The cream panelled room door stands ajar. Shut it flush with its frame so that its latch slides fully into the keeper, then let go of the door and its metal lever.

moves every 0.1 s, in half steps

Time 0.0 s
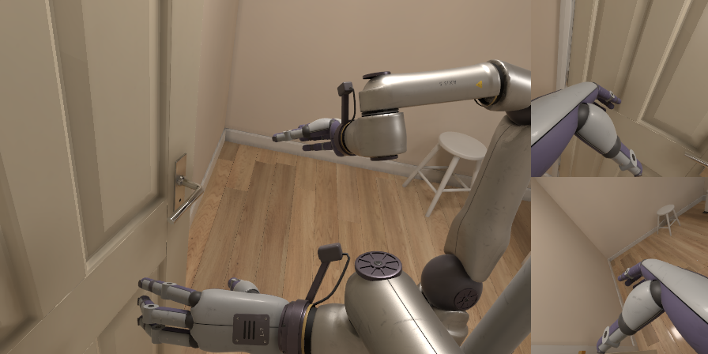C536 R534613442420547537554530579106t516488636i528615637m505616638r482616634 L497619340455557569589521541106t517512636i528385637m506384638r482384634

hold
R490500488507494496500
R476502470516484491500
R466504458523478486500
R465504456524478484500
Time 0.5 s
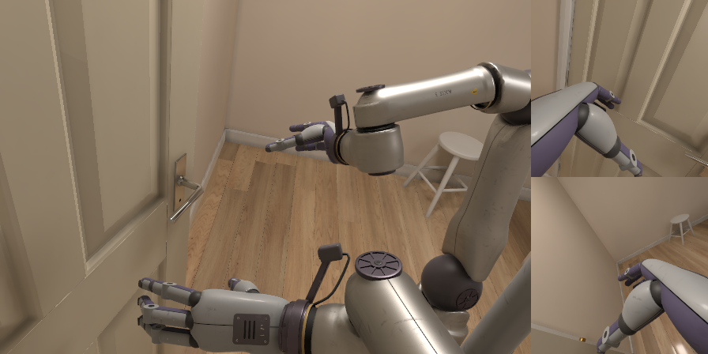C536 R529613436420549533546515588106t516488636i528615637m505616638r482616634 L497619340455557569589521541106t517512636i528385637m505384638r482384634

R463504455524478484500
R462504458525476486500
R462504459525476486500
R460504458524476484500
R458502459524476484500
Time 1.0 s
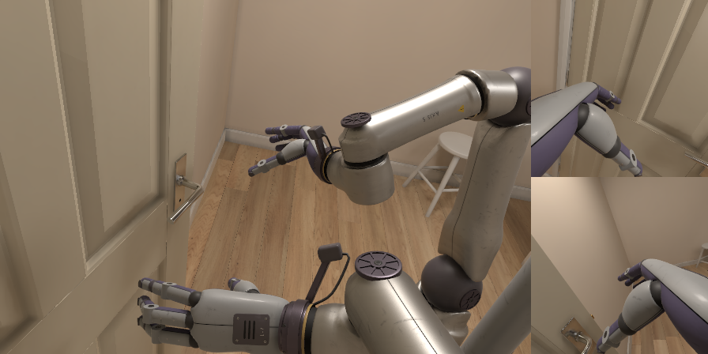C536 R518615423421554528525488596106t516488636i528615637m505616638r482616634 L497619340455557569589521541106t517512636i528385637m506384638r482384634

R458502461525476486500
R456502466525476486500
R452502467524476484500
R449500470524478484500
R447500472525476486500
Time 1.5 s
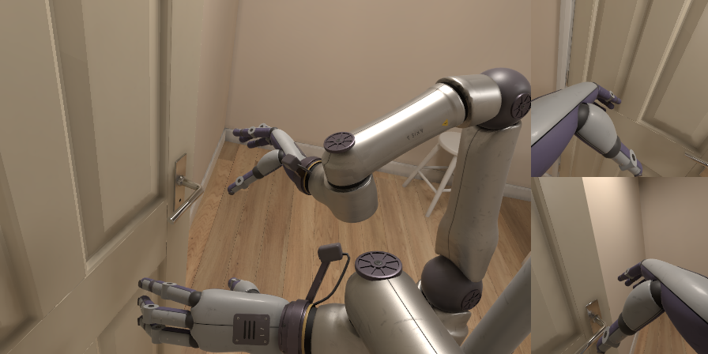C536 R505615414424560524500463593106t516488636i528615637m506616638r482616634 L497619340455557569589521541106t517512636i528385637m505384638r482384634

R441500479525476486500
R439500488523478486500
R438500496521480487500
R447500506517482488500
R456502514516484491500
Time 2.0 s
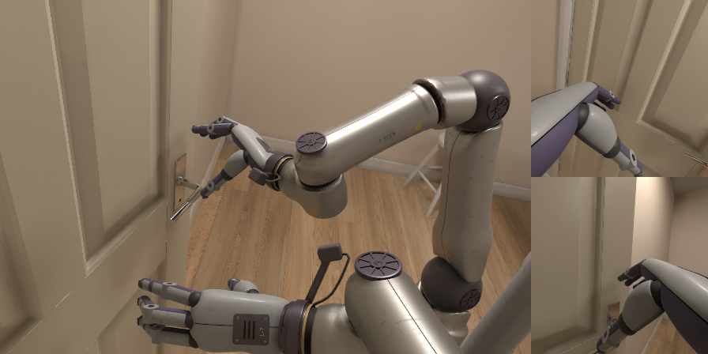C536 R491616412427564522479448583106t516488636i528615637m505616638r482616634 L497619340455557569589521541106t517512636i528385637m505384638r482384634

R462504520517484493500
R464506526520480492500
R465506530523476493500
R464508532525474492500
R466506532524474490500
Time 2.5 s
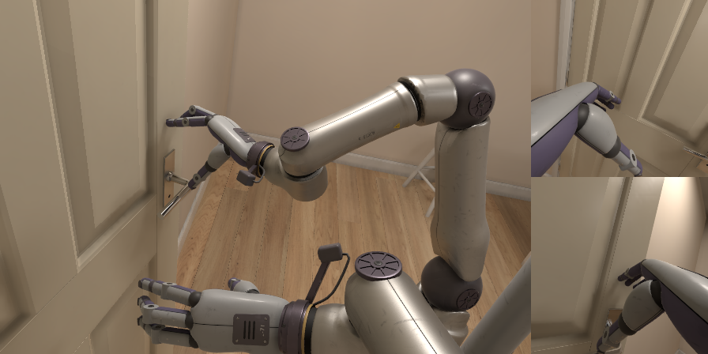C536 R480618420428566520457434562106t516488636i528615637m505616638r482616634 L497619340455557569589521541106t517512636i528385637m506384638r482384634

R464504532525474492500
R462502533525474492500
R458502534523472493500
R456502535523472493500
R452502534522472491500
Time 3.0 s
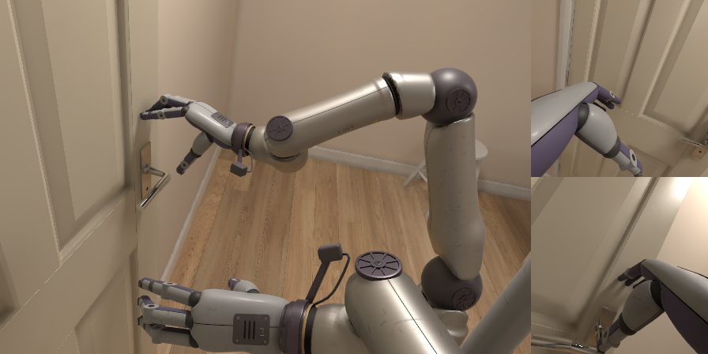C536 R469619429428568517439428532106t516488636i528615637m505616638r482616634 L497619340455557569589521541106t517512636i528385637m505384638r482384634

R449500533520474492500
R449498531517476495500
R449498524512480498500
R455500516506486500500
R457500511503492503500
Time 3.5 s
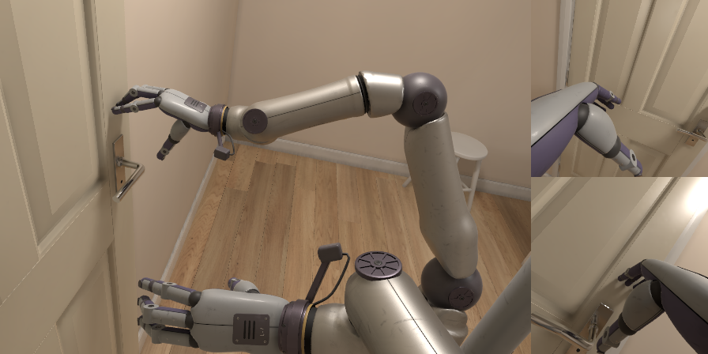C536 R457619435429569512432428512106t516488636i528615637m506616638r482616634 L497619340455557569589521541106t517512636i528385637m506384638r482384634

R463498509501494504500
R467500508501496504500
R471500507499496504500
R472500505499496503500
R476502503
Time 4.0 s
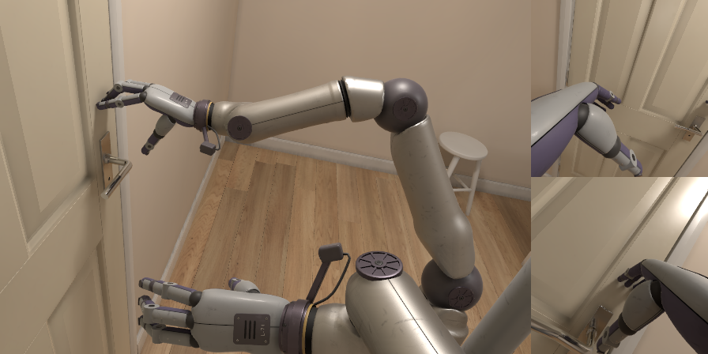C536 R448619437426567509434426508106t516488636i528613638m506612638r482616634 L497619340455557569589522541106t517512636i528385637m505384638r482384634

R472504505500498500500m500505500
R478504503i500503499
Rm500506499
Rm500506499
Ri500503499m500507499
Rm500508499
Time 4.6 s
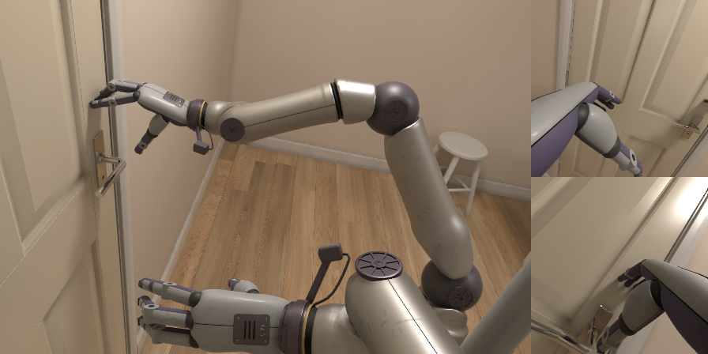C536 R445619438425566509434425508106t517488636i528613638m506612638r482616634 L497619340455557569589521541106t517512636i528385637m506384638r482384634

R512502498i500503499
R536502495i500504499m500509499
R567498494i500501500m500502500
R593500490i500499500m500497500
R607500487m500495501
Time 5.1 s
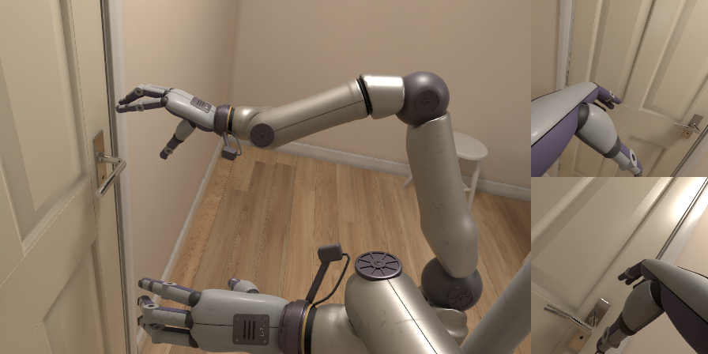C536 R461619436426566509434425508106t517488636i528616637m505618637r482616634 L497619340455557569589521541106t517512636i528385637m506384638r482384634

R607502487
R603502489
R599502488
R581502489
R558502492
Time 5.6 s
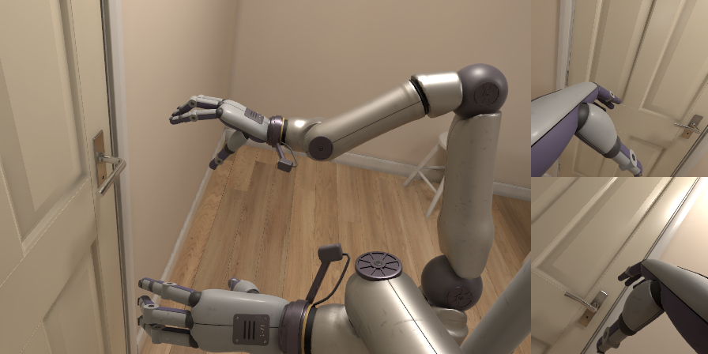C536 R486619433426566509434425508106t517488636i528615637m506616638r482616634 L497619340455557569589521541106t517512636i528385637m506384638r482384634

R532500496
R512500498
hold
hold
hold
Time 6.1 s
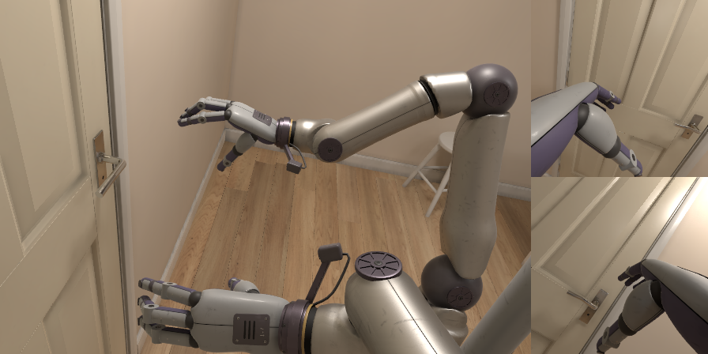C536 R489619433426567509434426508106t517488636i528615637m506616638r482616634 L497619340455557569589521541106t517512636i528385637m505384638r482384634

hold
hold
hold
hold
hold
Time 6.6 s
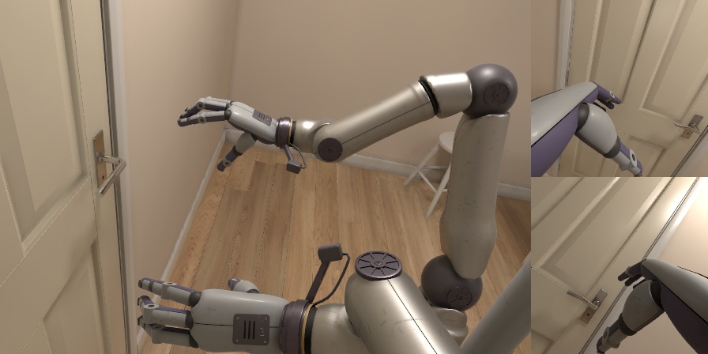C536 R489619432426567509434426508106t517488636i528615637m505616638r482616634 L497619340455557569589521541106t517512636i528385637m506384638r482384634

done
